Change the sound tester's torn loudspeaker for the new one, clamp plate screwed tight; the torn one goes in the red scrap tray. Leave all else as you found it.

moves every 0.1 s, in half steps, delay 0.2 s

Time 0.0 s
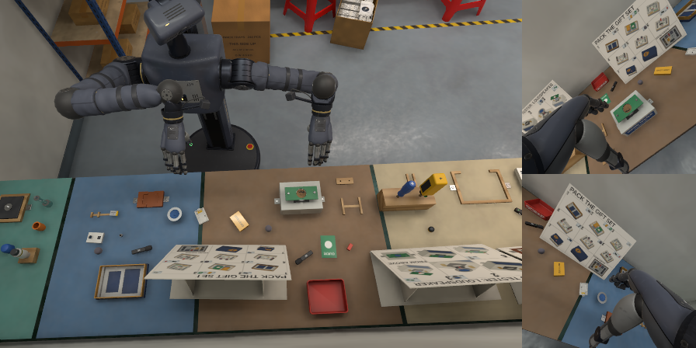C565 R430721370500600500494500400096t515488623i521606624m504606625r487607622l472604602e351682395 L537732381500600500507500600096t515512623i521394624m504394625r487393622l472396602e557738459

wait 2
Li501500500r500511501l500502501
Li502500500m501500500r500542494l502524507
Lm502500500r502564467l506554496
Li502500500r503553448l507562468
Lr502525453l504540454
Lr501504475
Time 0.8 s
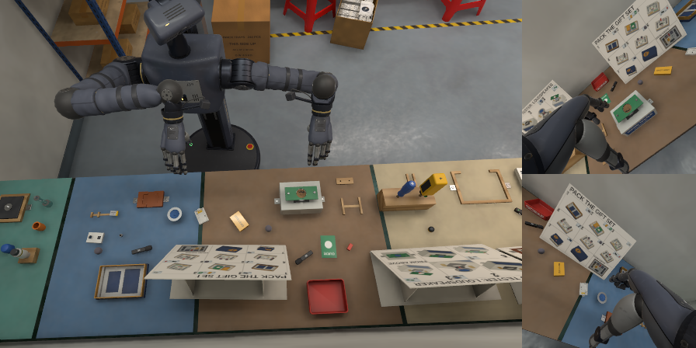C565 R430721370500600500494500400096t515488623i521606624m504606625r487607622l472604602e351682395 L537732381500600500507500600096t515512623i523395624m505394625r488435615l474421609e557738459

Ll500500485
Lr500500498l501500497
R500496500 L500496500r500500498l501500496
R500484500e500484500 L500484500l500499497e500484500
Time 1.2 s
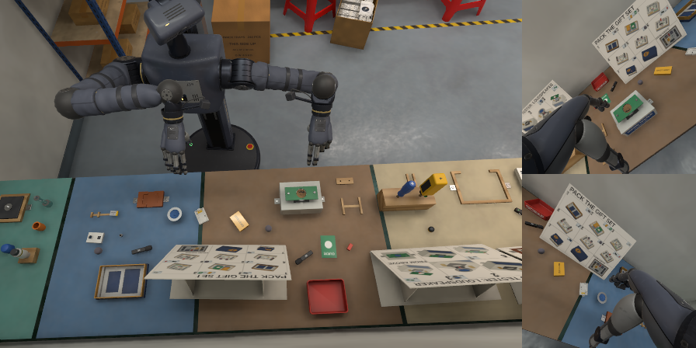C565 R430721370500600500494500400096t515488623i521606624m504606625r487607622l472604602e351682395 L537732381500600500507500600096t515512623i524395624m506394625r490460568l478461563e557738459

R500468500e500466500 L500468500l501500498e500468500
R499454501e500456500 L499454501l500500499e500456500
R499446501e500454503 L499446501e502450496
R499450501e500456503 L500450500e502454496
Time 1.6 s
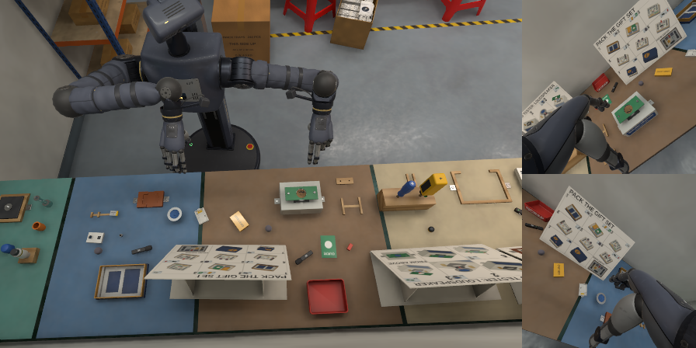C565 R430718370500600500494500400096t515488623i521606624m504606625r487607622l472604602e351678395 L537728381500600500507500600096t515512623i524395624m506394625r490460566l478461560e557735459

R500460500e500460500 L500458500e500460500
R500460500e500460500 L500460500e500460500
R500462500e500460500 L500462500e500462500
R499462501e500460500 L499462501e499462501
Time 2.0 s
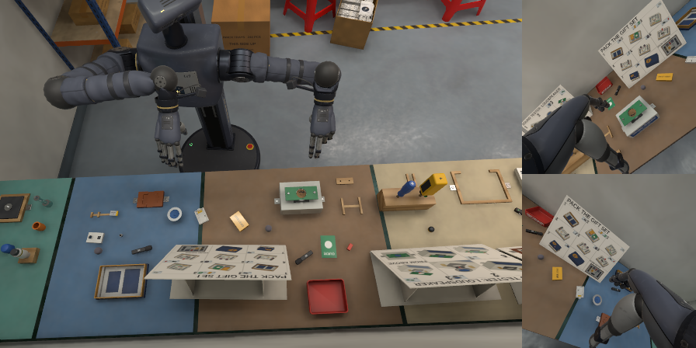C565 R430707370500600500494500400096t515488623i521606624m504606625r487607622l472604602e351669396 L537717381500600500507500600096t515512623i524395624m506394625r490460566l478461560e557725458

R500460500e500460500 L499460501e500460503
R500462500e500462500 L500462500e500462503
R500472500e500466497 L500472500e498468504
R500486500e499480496 L500486500e498482504
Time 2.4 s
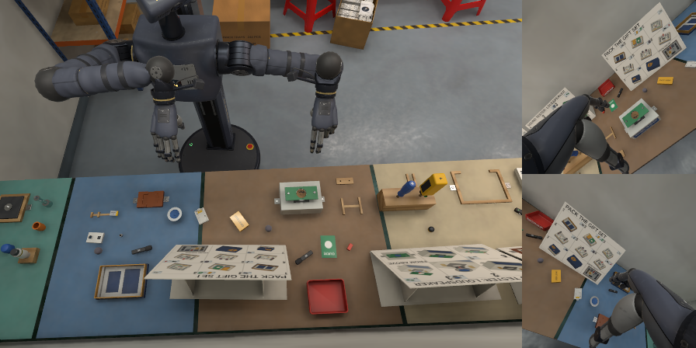C565 R430699370500600500494500400096t515488623i521606624m504606625r487607622l472604602e351660396 L537709381500600500507500600096t515512623i524395624m506394625r490460566l478461560e557716459

hold
hold
hold
hold
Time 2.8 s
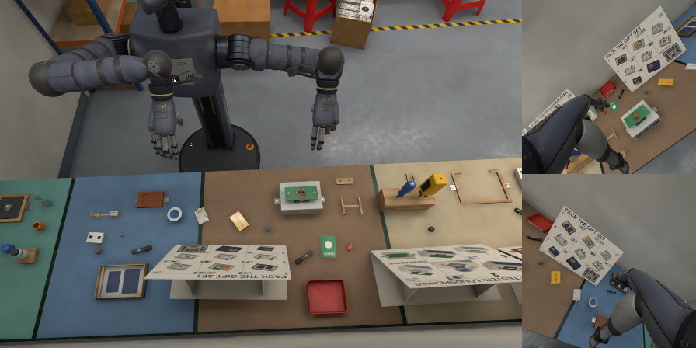C565 R430695370500600500494500400096t515488623i521606624m504606625r487607622l472604602e351655395 L537705381500600500506500600096t515512623i524395624m506394625r490460566l478461560e557712459

hold
B500500497
B500500491
B500500483
R497500500 B500500475
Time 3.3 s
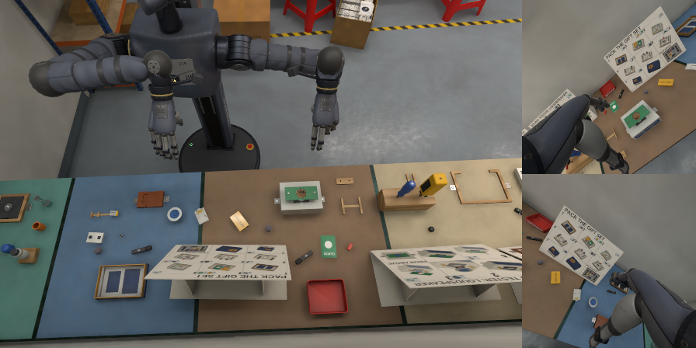C565 R430695370500600500493500400096t515488623i521606624m504606625r487607622l472604602e350655395 L537705381500600500507500600096t515512623i524395624m506394625r490460566l478461560e557712459

L496500498 B500500468
B500500462
R497500500 B500500456
B500500450
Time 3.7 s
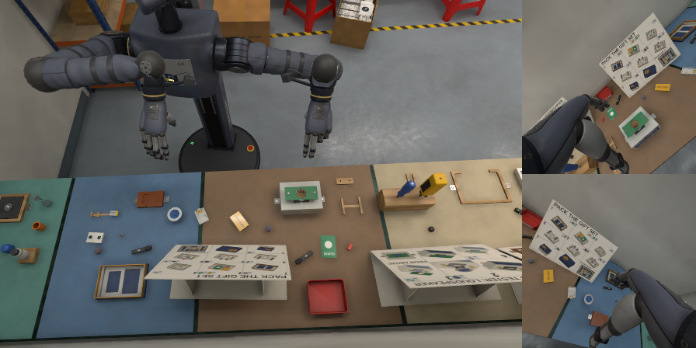C565 R422695370500600500487500401096t515488623i521606624m504606625r487607622l472604602e345655400 L530705373500600500514500599096t515512623i524395624m506394625r490460566l478461560e555712450

B500500444
L497498500 B500500438
B500500433
B500500429
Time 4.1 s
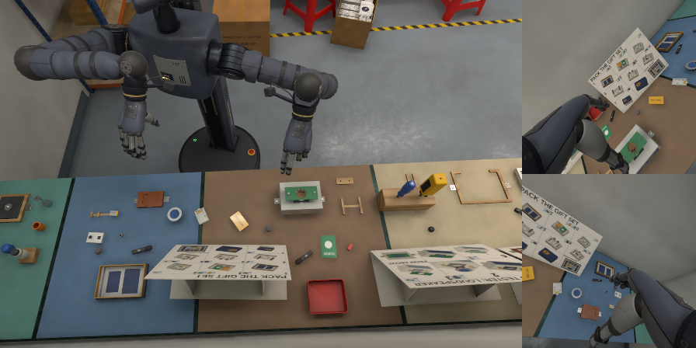C565 R406695371500600500472500404096t515488623i521606624m504606625r487607622l472604602e334655412 L513705358500600500528500596096t515512623i524395624m506394625r490460566l478461560e549712430

B500500426
R499500501 B500500423
B500500420
L497500500 B500500417
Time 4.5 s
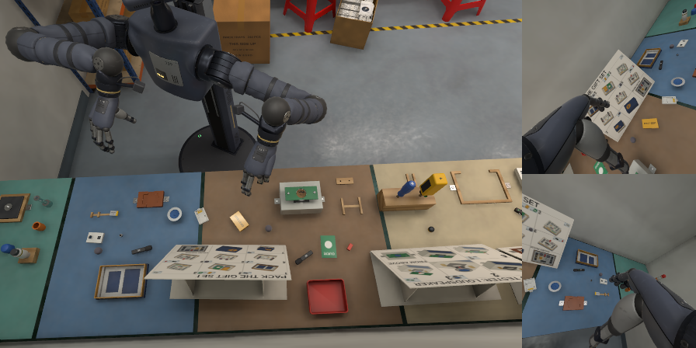C565 R383695376500600500453500412096t515488623i521606624m504606625r487607622l472604602e322655432 L485705341500600500548500588096t515512623i524395624m506394625r490460566l478461560e536712404

R499498501 B500500416
B500500415
L501498501 B500500415
B500500415
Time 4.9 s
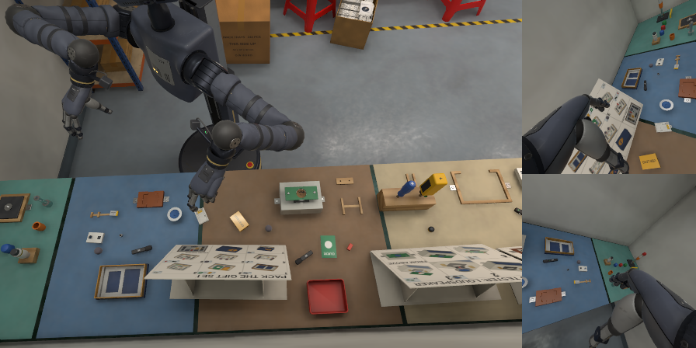C565 R359695389500600500433500426096t515488623i521606624m504606625r487607622l472604602e313656458 L449705330500600500568500574096t515512623i524395624m506394625r490460566l478461560e514711378

B500500416
B500500418
B500500421
B500500424
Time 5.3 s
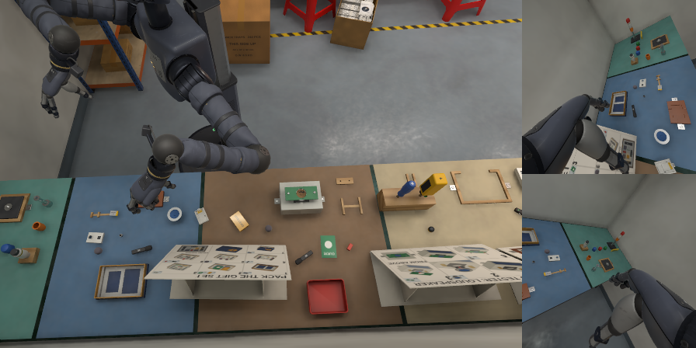C565 R338695407500600500416500446096t515488623i521606624m504606625r487607622l472604602e311655486 L410705328500600500584500554096t515512623i524395624m506394625r490460566l478461560e485711358

R501500501 B500500427
B500500431
B500500436
B500500441
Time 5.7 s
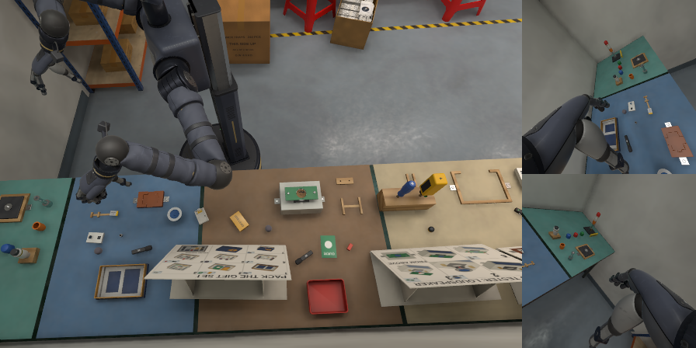C565 R323695428500600500406500466096t515488623i521606624m504606625r487607622l472604602e315655511 L375705334500600500594500534096t515512623i524395624m506394625r490460566l478461560e455711347

B500500447
B500500453
R501500499 L501500499 B500500459
B500500465
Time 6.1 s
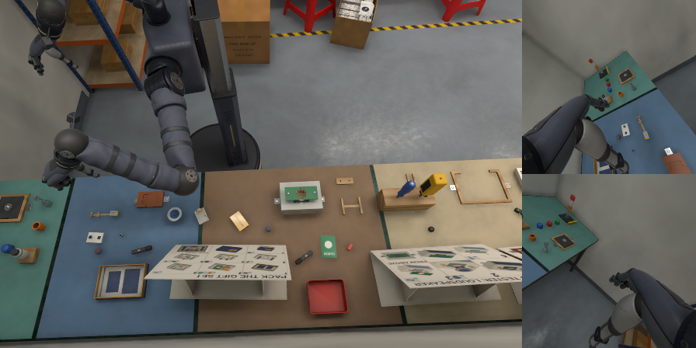C565 R315695447500600500401500484096t515488623i521606624m504606625r487607622l472604602e322655530 L350705345500600500599500516096t515512623i524395624m506394625r490460566l478461560e431711342

L503500500 B500500472
L503500500 B500500480
R501498499 B500500487
L503500497 B500500494
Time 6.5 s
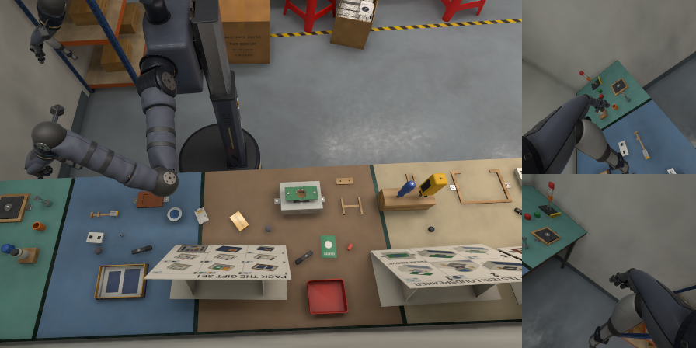C565 R312695458500600500400500495096t515488623i521606624m504606625r487607622l472604602e328655540 L336705353500600500600500505096t515512623i524395624m506394625r490460566l478461560e416712342

B497500498
R501500499 B490500501
L503498500 B482500501
B474500501
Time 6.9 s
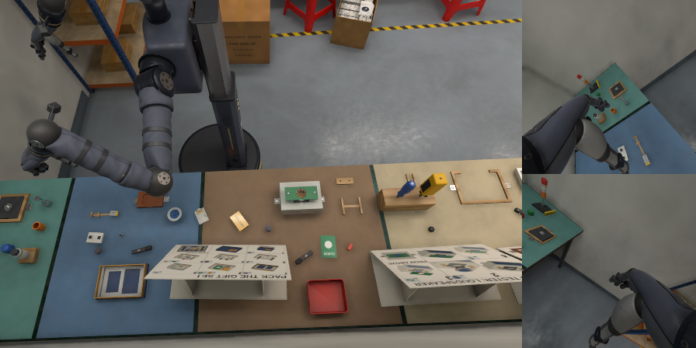C565 R312695461500600500400500497096t515488623i521606624m504606625r487607622l472604602e330655542 L333705355500600500600500503096t515512623i524395624m506394625r490460566l478461560e413712343

B466500500
B458500500
B452500501
B446500501
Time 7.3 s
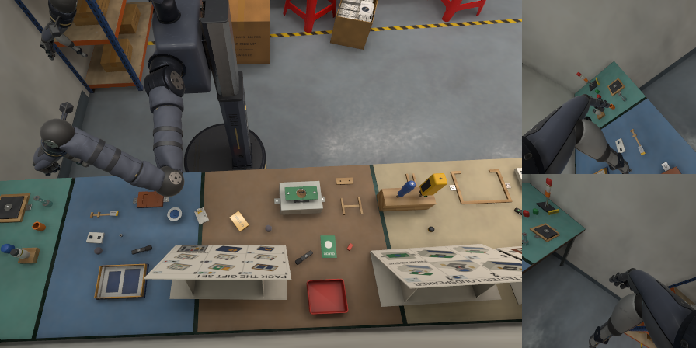C565 R323695461500600500400500497096t515488623i521606624m504606625r487607622l472604602e341655542 L344705355500600500600500503096t515512623i524395624m506394625r490460566l478461560e424712343

B441500501
B436500500
B433500500
B430500500
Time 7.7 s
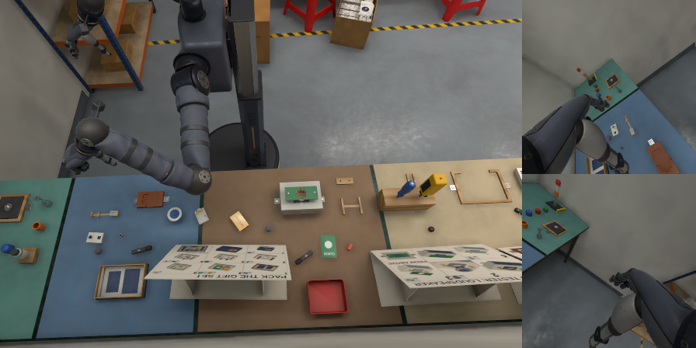C565 R346695461500600500400500497096t515488623i521606624m504606625r487607622l472604602e363655543 L367705355500600500600500503096t515512623i524395624m506394625r490460566l478461560e447712343

B429500501
R500500500 B429500501
B429500501
B430500501
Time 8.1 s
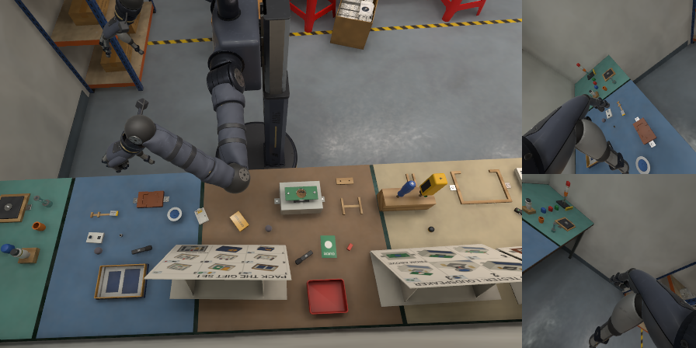C565 R376695462500600500400500497096t515488623i521606624m504606625r487607622l472604602e393655543 L397705356500600500600500503096t515512623i524395624m506394625r490460566l478461560e477712344

B433500501
B436500500
B441500500
B446500500
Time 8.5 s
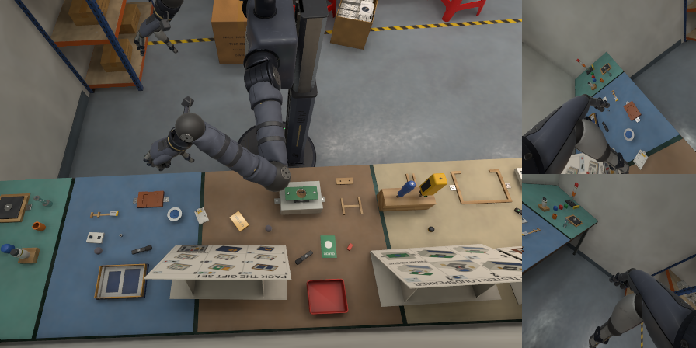C565 R406695463500600500400500497096t515488623i521606624m504606625r487607622l472604602e423655544 L428705357500600500600500503096t515512623i524395624m506394625r490460566l478461560e507712345

B452500501
B458500500
B466500500
B473500500
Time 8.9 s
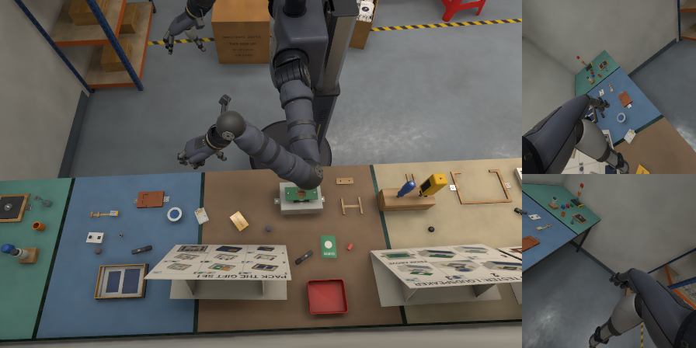C565 R430695463500600500400500497096t515488623i521606624m504606625r487607622l472604602e447655545 L452705358500600500600500503096t515512623i524395624m506394625r490460566l478461560e531712346

B481500500
B490500500
B497500501
B500500506
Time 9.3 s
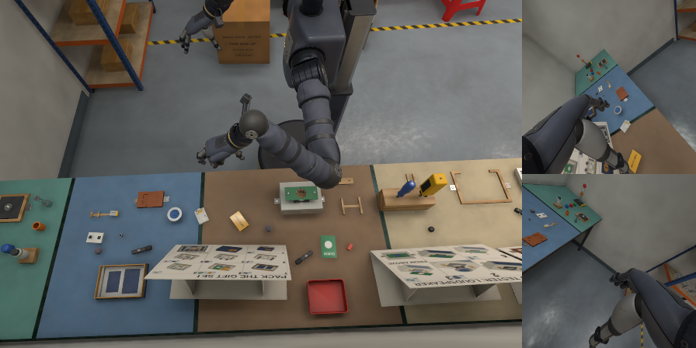C565 R443695464500600500400500496096t515488623i521606624m504606625r487607622l472604602e459655545 L464705358500600500600500503096t515512623i524395624m506394625r490460566l478461560e543712347

B501500512
B500500520
B500500527
B500500534
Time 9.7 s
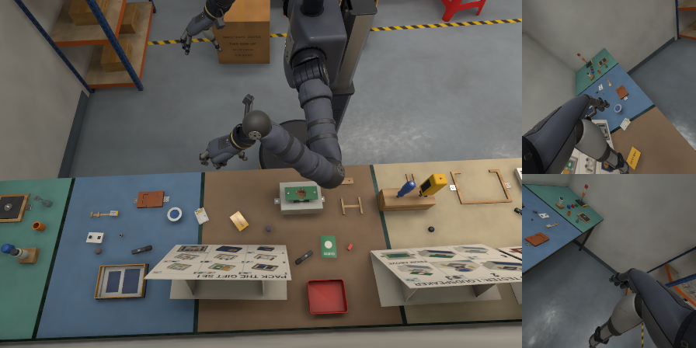C565 R443695462500600500400500495096t515488623i521606624m504606625r487607622l472604602e459655544 L466705357500600500600500505096t515512623i524395624m506394625r490460566l478461560e546712346

R501500499 L501500499 B500500539
B500500545
B500500551
R501498499 L503498500 B500500557
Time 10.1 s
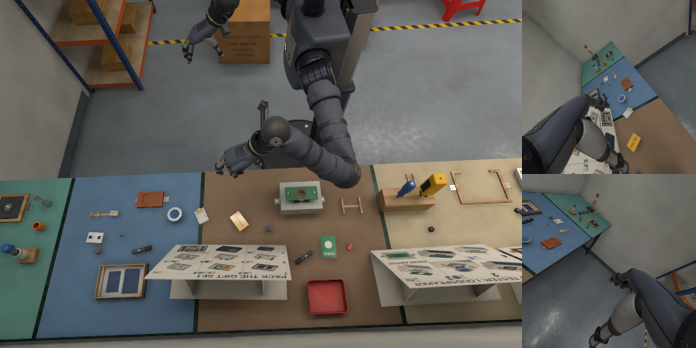C565 R446695452500600500401500485096t515488623i521606624m504606625r487607622l472604602e454655534 L479705349500600500599500515096t515512623i524395624m506394625r490460566l478461560e560712347

B500500562
L503500500 B500500566
B500500570
B500500574
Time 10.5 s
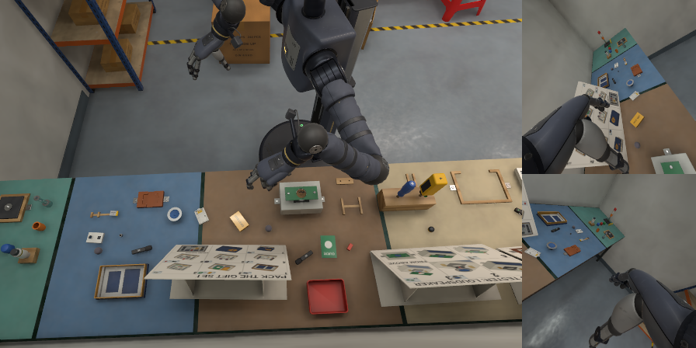C565 R453695434500600500405500469096t515488623i521606624m504606625r487607622l472604602e447655517 L503705339500600500595500531096t515512623i524395624m506394625r490460566l478461560e582712350

B500500578
R503500500 B500500580
L503500500 B500500582
B500500584
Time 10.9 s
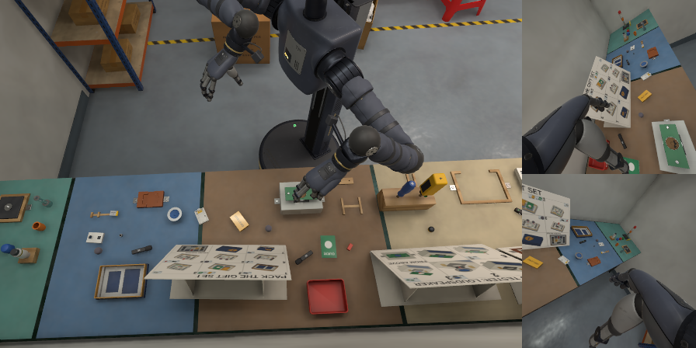C565 R466695414500600500414500449096t515488623i521606624m504606625r487607622l472604602e442655494 L536705332500600500586500551096t515512623i524395624m506394625r490460566l478461560e611712360

B500500585
B500500585
B500500585
B500500585
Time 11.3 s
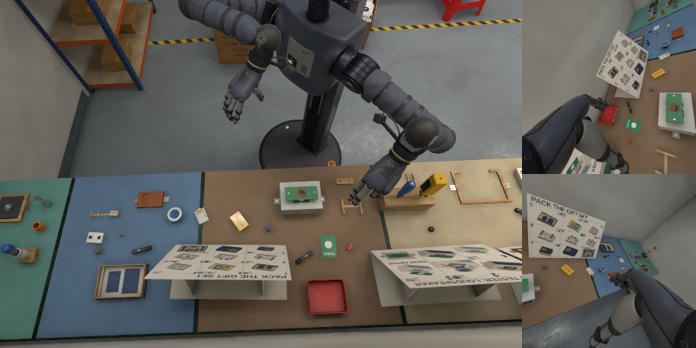C565 R486695395500600500429500429096t515488623i521606624m504606625r487607622l472604602e443655466 L575705333500600500571500571096t515512623i524395624m506394625r490460566l478461560e640712379

B500500584
B500500582
B500500579
B500500576
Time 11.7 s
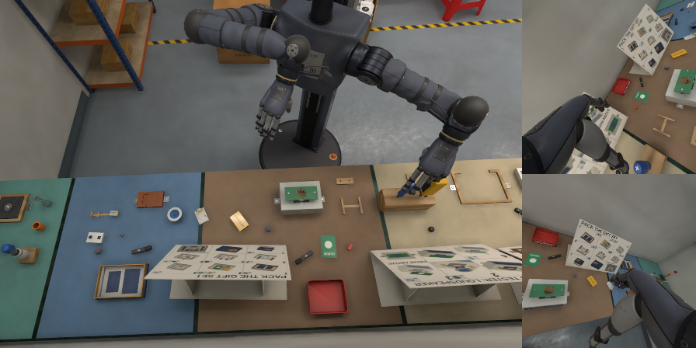C565 R511695381500600500450500414096t515488623i521606624m504606625r487607622l472604602e451655439 L612705344500600500550500586096t515512623i524395624m506394625r490460566l478461560e664712405

B500500572
B500500568
L497498500 B500500564
R497500500 B500500560
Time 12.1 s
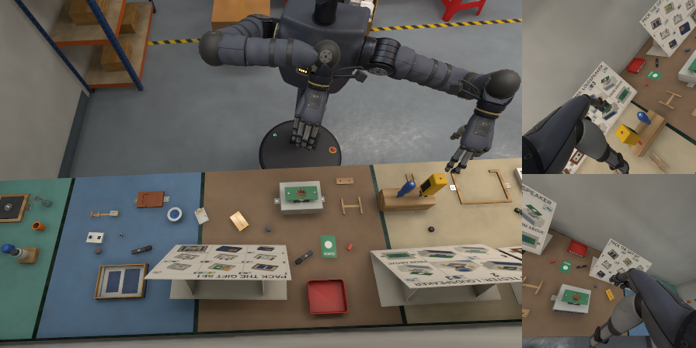C565 R535695375500600500471500404096t515488623i521606624m504606625r487607622l472604602e464655418 L642705362500600500529500596096t515512623i524395624m506394625r490460566l478461560e679712433

B500500554
B500500548
B500500542
L499500499 B500500536
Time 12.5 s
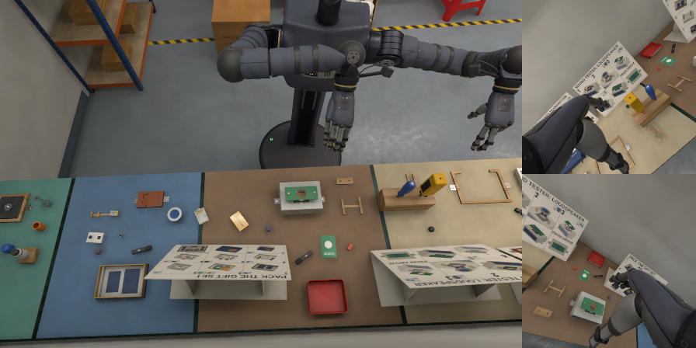C565 R555695374500600500489500401096t515488623i521606624m504606625r487607622l472604602e477655403 L663705380500600500511500599096t515512623i524395624m506394625r490460566l478461560e686712457

B500500530
R497500500 B500500523
B500500516
L496498498 B500500509
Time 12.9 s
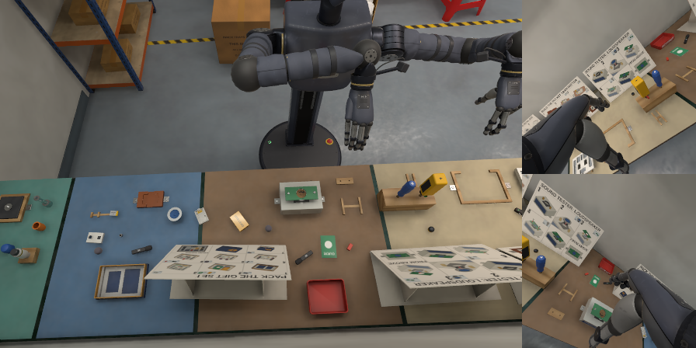C565 R568695375500600500500500400096t515488623i521606624m504606625r487607622l472604602e487655395 L674705393500600500500500600096t515512623i524395624m506394625r490460566l478461560e688712472

R497500500
hold
hold
L500500500
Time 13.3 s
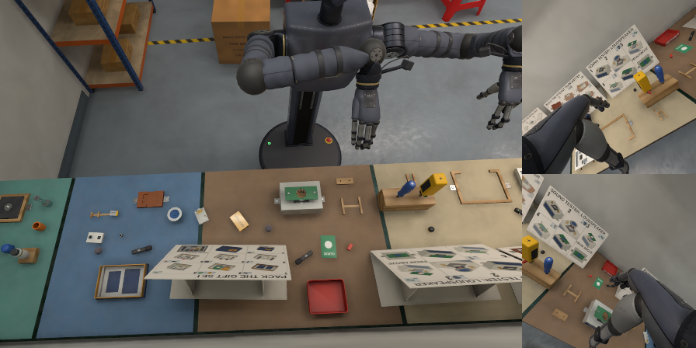C565 R571695376500600500503500400096t515488623i521606624m504606625r487607622l472604602e490655393 L677705397500600500497500600096t515512623i524395624m506394625r490460566l478461560e689712476

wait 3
L499500499
L497502497500502500500
L496504496501506501500
L495506494503508503500e500506492
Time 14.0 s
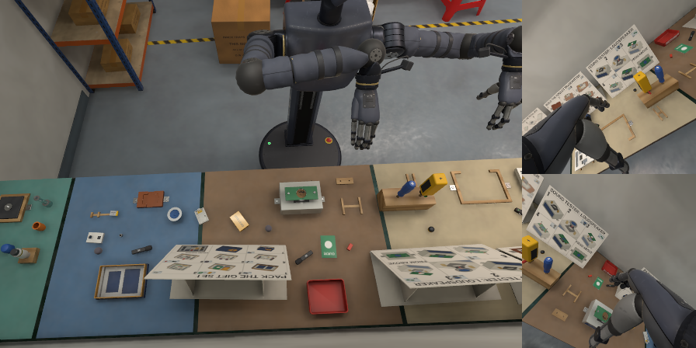C565 R571695376500600500503500400096t515488623i521606624m504606625r487607622l472604602e489655393 L676705397500600500497500600096t515512623i524395624m506394625r490460566l478461560e689712476

L493508490501510504500e499510487
L491510487501512504500e499512487
L489512485501516504500e499508484
L485512484501518504500e499508482
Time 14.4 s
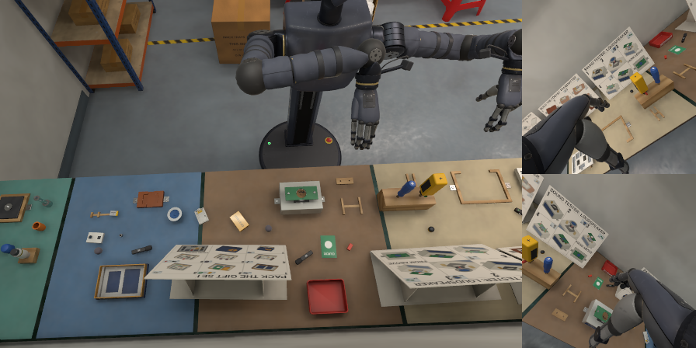C565 R571695376500600500503500400096t515488623i521606624m504606625r487607622l472604602e489655393 L675706395498600501503499600096t515512623i524395624m506394625r490460566l478461560e689713474

L485512481501518504500e499506482
L483514478501520504500e498506474
L480514478501524504500e498506474
L478514476501524504500e498506474
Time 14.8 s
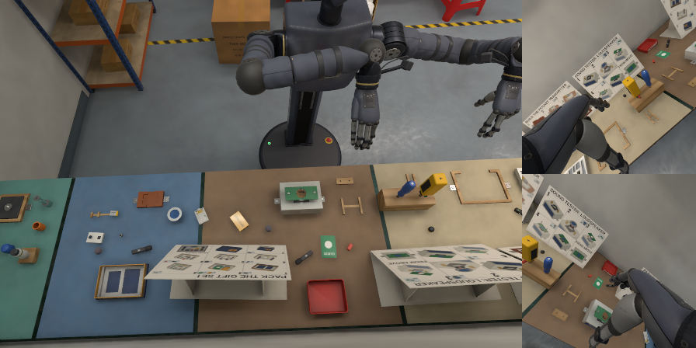C565 R571695376500600500503500400096t515488623i521606624m504606625r487607622l472604602e489655393 L672709392495600503515498599096t515512623i524395624m506394625r490460566l478461560e689714471

L477512475500526503500e498504472
L474510472498526504500e498502469
L474508472498526504500e498500469
L474508472500528503500e497498467
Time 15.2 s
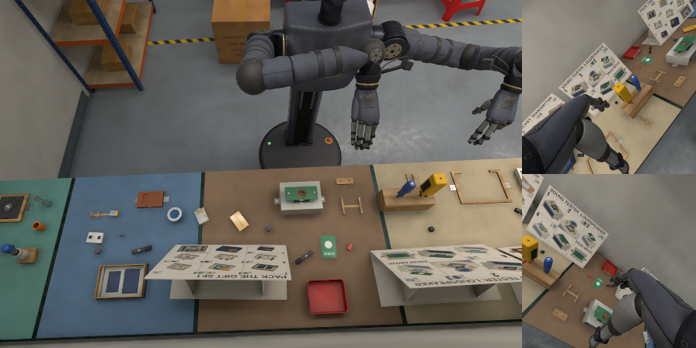C565 R571695376500600500503500400096t515488623i521606624m504606625r487607622l472604602e489655393 L668712386493600505533497594096t515512623i524395624m506394625r490460566l478461560e688715465

L474506472499528501500e497496467
L471504472497528503500e497494467
L473504473497526503500e497490467
L476502474497526500500e497488470
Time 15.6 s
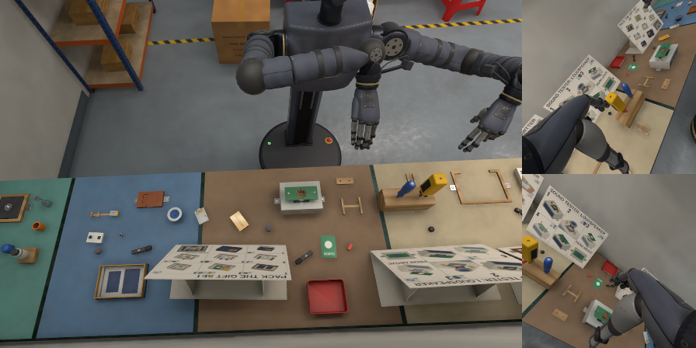C565 R571695376500600500503500400096t515488623i521606624m504606625r487607622l472604602e489655393 L662714380493600506552499585096t515512623i524395624m506394625r490460566l478461560e688714458

L477500475496526498500e497484470
L480498475496524498500e497484473
L483496478497522500500e498480477
L484496480496520498500e499476482
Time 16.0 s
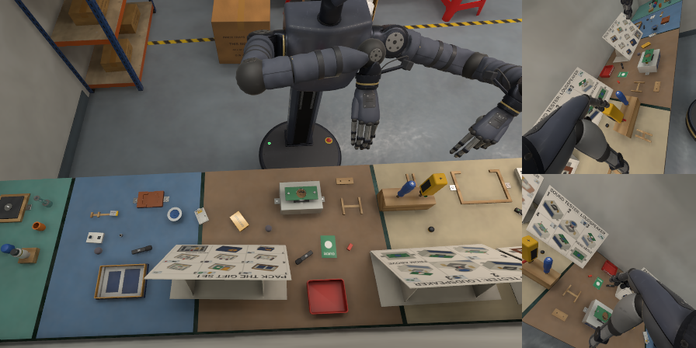C565 R571695375500600500503500400096t515488623i521606624m504606625r487607622l472604602e489655393 L657714374494600506568500573096t515512623i524395624m506394625r490460566l478461560e687711451

L488496481496518498500e499476484
L491496484496516498500e499478487
L492494486496514498500e499478487
L495494486497514497500e498480486
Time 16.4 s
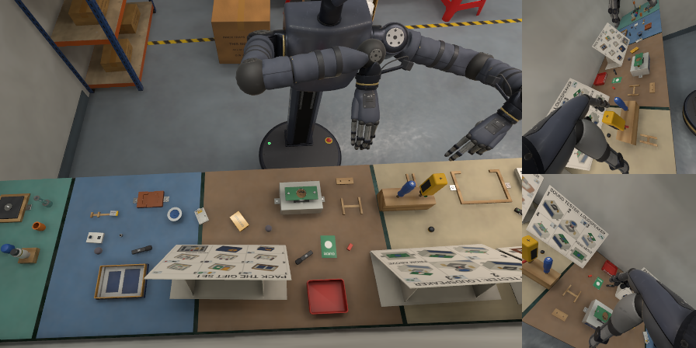C565 R571695375500600500503500400096t515488623i521606624m504606625r487607622l472604602e489655393 L654714370496600504579501562096t515512623i524395624m506394625r490460566l478461560e687706446

L498494489497512497500e499478490
L499494490496510498500e500478494
L499494493496508498500e500486497
L499496493497506497500
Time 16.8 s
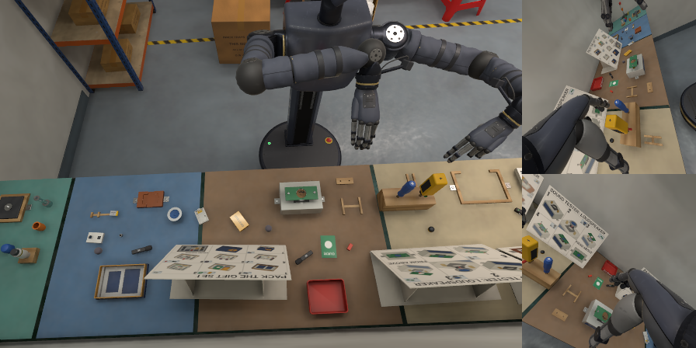C565 R571695375500600500503500400096t515488623i521606624m504606625r487607622l472604602e489655393 L653712367498600503585500553096t515512623i524395624m506394625r490460566l478461560e686702443

L500496494499506499500e500488497
L500498494499504499500e501484501
L500498497499502499500e500492500
L500498500
